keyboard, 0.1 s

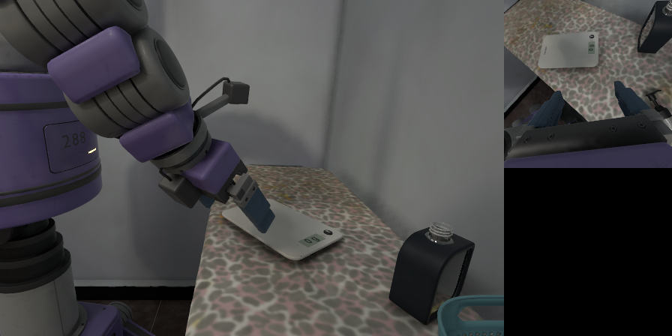R -16 171 378, 42 75 51, 76 1 -65, 94. Camera 1044, 1 29 96, 100 -5 0

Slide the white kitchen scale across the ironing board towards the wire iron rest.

> d15 f14 w10 k2 q3 j1
